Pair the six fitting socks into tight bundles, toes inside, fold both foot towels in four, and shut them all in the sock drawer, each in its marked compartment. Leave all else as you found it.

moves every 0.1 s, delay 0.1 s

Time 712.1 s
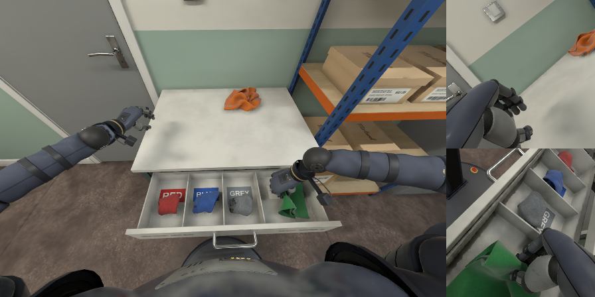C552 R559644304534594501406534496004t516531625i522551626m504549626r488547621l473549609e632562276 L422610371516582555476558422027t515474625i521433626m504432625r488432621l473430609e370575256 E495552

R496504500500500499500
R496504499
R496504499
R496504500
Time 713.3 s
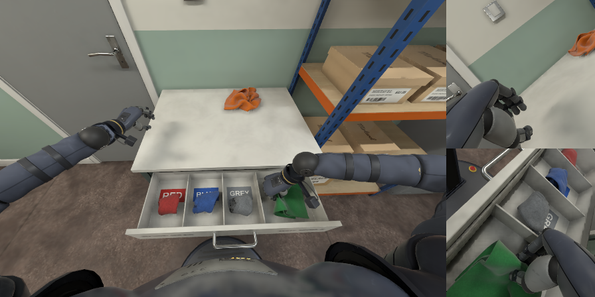C552 R554649304535594501406535496004t516531625i522551626m504549626r488547621l473549609e628564282 L422610371516582555476558422027t515474625i521433626m504432625r488432621l473430609e370575256 E495552

R497502499
R499501499
hold
hold
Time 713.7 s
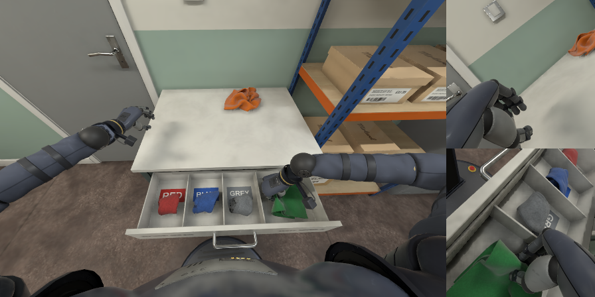C552 R553650304535594501406535496004t516531625i522551626m504549626r488547621l473549609e628565283 L422610371516582555476558422027t515474625i521433626m504432625r488432621l473430609e370575256 E495552

R500496500501500497500
R500491501501500495500
R500489501500500494500
R500490500500500493500
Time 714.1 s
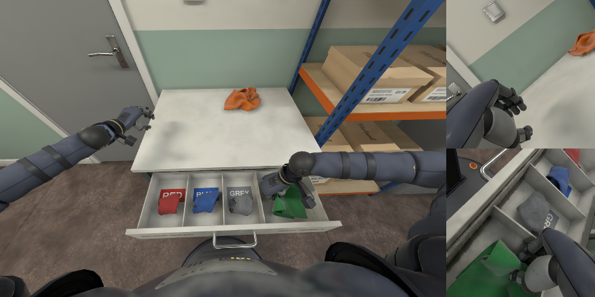C552 R554647304540592502408540496004t516531625i522551626m504549626r488547621l473549609e627564285 L422610371516582555476558422027t515474625i521433626m504432625r488432621l473430609e370575256 E495552

R500489500500500493500
R501488501500500493500
R502489501500500492500
R502489500500500492500
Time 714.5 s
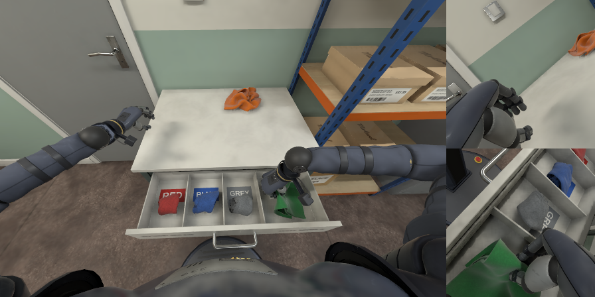C552 R554642304550587502413550496004t516531625i522551626m504549626r488547621l473549609e624563289 L422610371516582555476558422027t515474625i521433626m504432625r488432621l473430609e370575256 E495552

R503488500500501492500
R503488501501500491500
R503488501501500491500t504542480
R504488501500500491500
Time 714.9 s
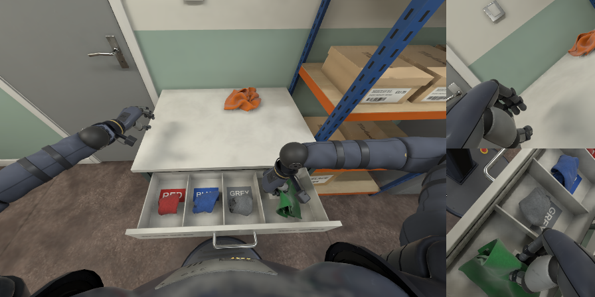C552 R556636305561579503421561497004t516531626i522550626m504548626r488547621l473549609e621561293 L422610371516582555476558422027t515474625i521433626m504432625r488432621l473430609e370575256 E495552

R505487501500500491500
R507486500500500491500
R508485500501500491500
R509486500501500491500
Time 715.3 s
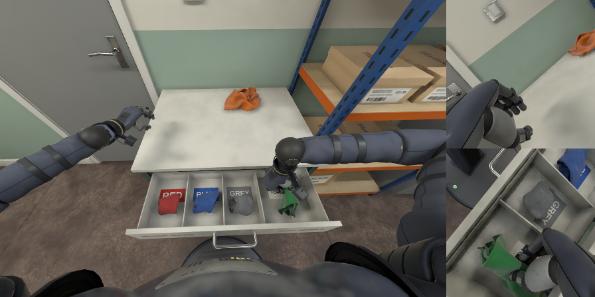C552 R559630305570571503429570498004t516530626i522550626m504548626r488547621l473549609e619559296 L422610371516582555476558422027t515474625i521433626m504432625r488432621l473430609e370575256 E495552

R510488500500500492500
R511490500500500492500
R511493500500500491500
R511495500500500491500
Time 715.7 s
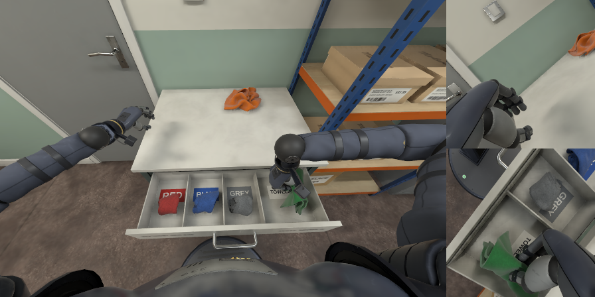C552 R564625305578562503438578498004t516530626i522550626m504548626r488547621l473549609e618557298 L422610371516582555476558422027t515474625i521433626m504432625r488432621l473430609e370575256 E495552

R512498500500500494500e501494500
R512500500500500497500e506494495
R512500500500500498500e506499493
R513500500500500497500
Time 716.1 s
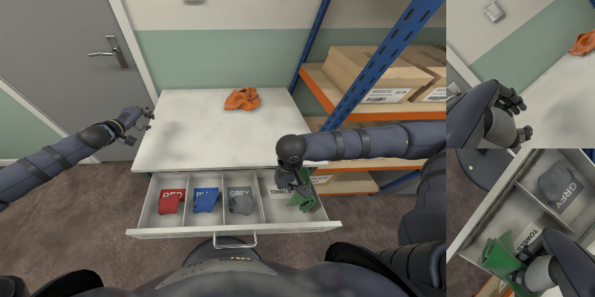C552 R570625305582557503443582498004t516530626i522550626m504548626r488547621l473549609e619556296 L422610371516582555476558422027t515474625i521433626m504432625r488432621l473430609e370575256 E495552

R513500501
R512499501500500498500
R512499500500500498500
R512500500501500498500
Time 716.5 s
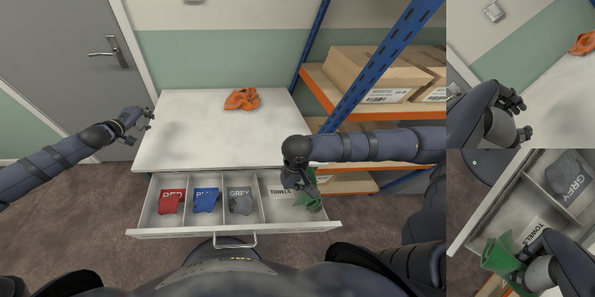C552 R576624305584555503445584498003t516530626i522550626m504548626r488547621l473549609e622555292 L422610371516582555476558422027t515474625i521433626m504432625r488432621l473430609e370575256 E495552

R512500500501500498500
R511500500500500498500
R507500500
hold
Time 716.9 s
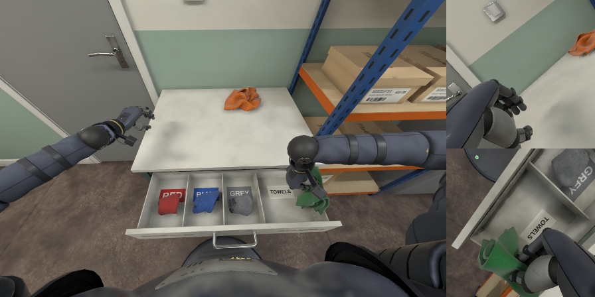C552 R580624305585553504447585498003t516530626i522550626m504548626r488547621l473549609e625555289 L422610371516582555476558422027t515474625i521433626m504432625r488432621l473430609e370575256 E495552

hold
hold
hold
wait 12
R500494500
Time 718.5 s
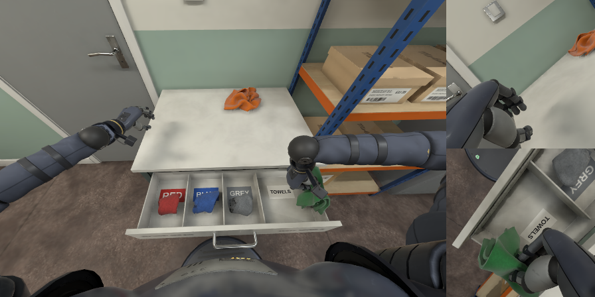C552 R580624305585553504447585498003t516530626i522550626m504548626r488547621l473549609e625555289 L422610371516582555476558422027t515474625i521433626m504432625r488432621l473430609e370575256 E495552

R501488500
R503486500500500500500
R504486500
R504486500500500501500
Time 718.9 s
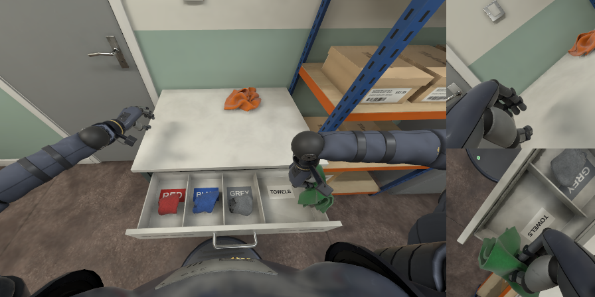C552 R581619306584553504447585498003t516530626i522550626m504548626r488547621l473549609e626553287 L422610371516582555476558422027t515474625i521433626m504432625r488432621l473430609e370575256 E495552

R504486500
R505487501
R506488500500500500500
R507489500
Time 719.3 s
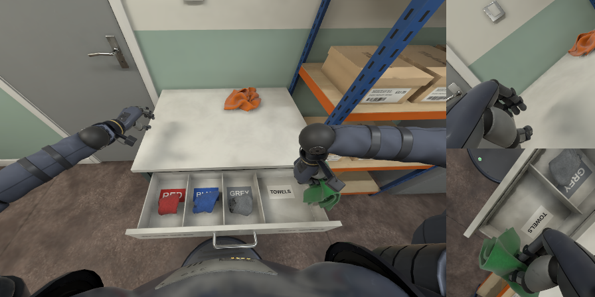C552 R583613306584555504445584498003t516530626i522550626m504548626r488547621l473549609e629551283 L422610371516582555476558422027t515474625i521433626m504432625r488432621l473430609e370575256 E495552

R507490500499500501500
R508491500
R509492501
R511493501
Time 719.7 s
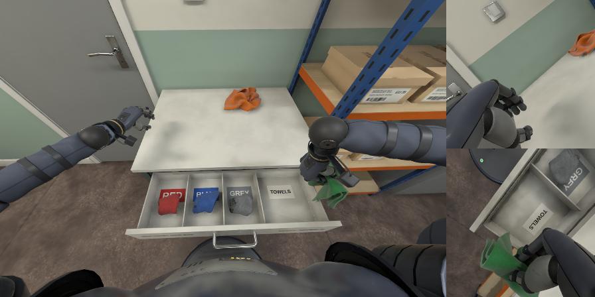C552 R587609306583556503444583497003t516530626i522550626m504548626r488547621l473549609e631551278 L422610371516582555476558422027t515474625i521433626m504432625r488432621l473430609e370575256 E495552

R513494501
R515495500
R517495500
R518495500
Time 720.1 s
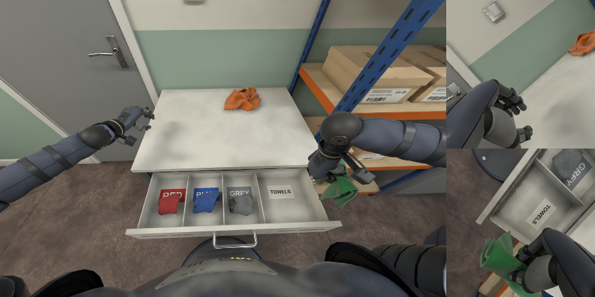C552 R593607306583556503444583497003t516530626i522550626m504548626r488547621l473549609e635551271 L422610371516582555476558422027t515474625i521433626m504432625r488432621l473430609e370575256 E495552

R518496501
R517498501500500499500
R517500500
R518503500500500498500
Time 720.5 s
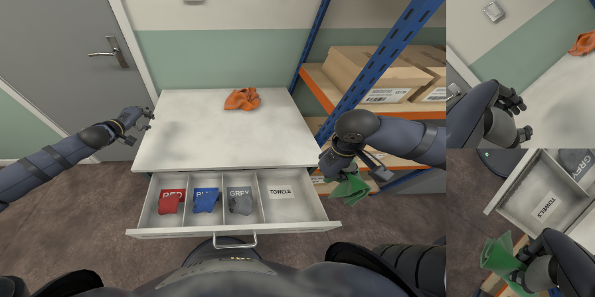C552 R601606306583555503445583497003t516530626i522550626m504548626r488547621l473549609e637552263 L422610371516582555476558422027t515474625i521433626m504432625r488432621l473430609e370575256 E495552

R519506500501500497500
R518509501501500496500
R516510501500500497500
R512511500500500497500
